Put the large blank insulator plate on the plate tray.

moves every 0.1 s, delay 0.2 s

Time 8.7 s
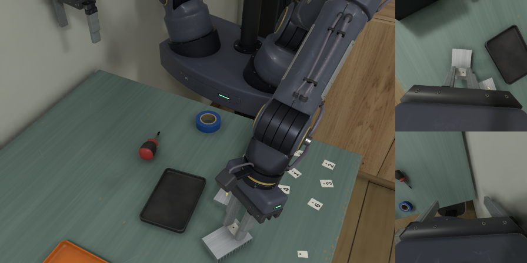C543 R430616462500600500422500563110e493538504 L516655351473595483446500584025e571555413

L499488501503500495500
L496483504503500495500
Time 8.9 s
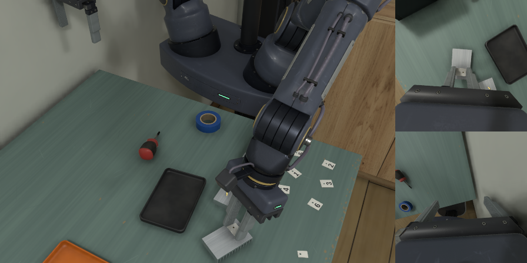C543 R430616462500600500422500563110e493538504 L516654351475595484446500584025e571555413

L491482508502500496500
L482483515502500497500
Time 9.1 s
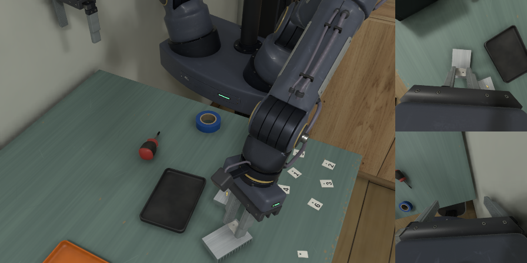C543 R430616462500600500422500563110e493538504 L516651351478597486446500584025e569554413

L473487521502500497500
L464493527502500497500
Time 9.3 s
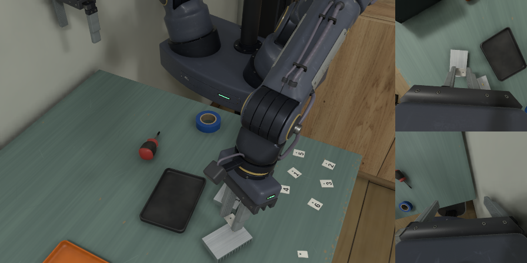C543 R430616462500600500422500563110e493538504 L513647353480597487446500584025e567553415

L459500530502500497500
L461508529502500497500
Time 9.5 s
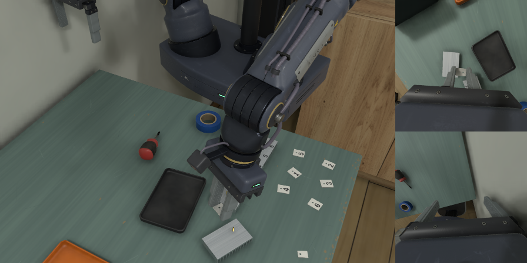C543 R430616462500600500422500563110e493538504 L505646359483598489446500584025e564552416

L464513527502500497500
L474516520502500497500
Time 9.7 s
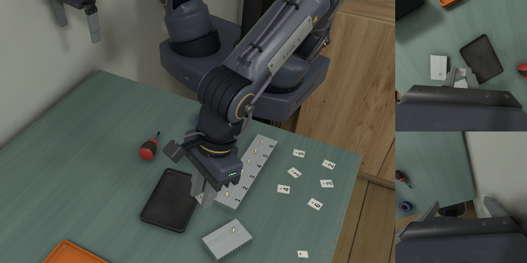C543 R430616462500600500422500563110e493538504 L497647365485598490446500584025e558552416

L482518514502500497500
L491516509502500498500
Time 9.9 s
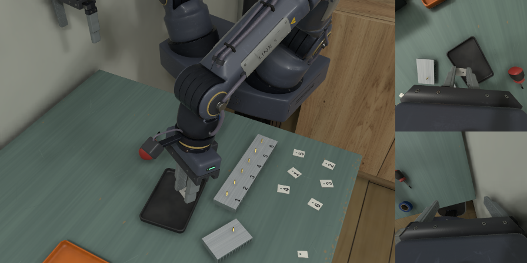C543 R430616462500600500422500563110e493538504 L491650369487599491445500584025e553553415

L497512504
L499506502
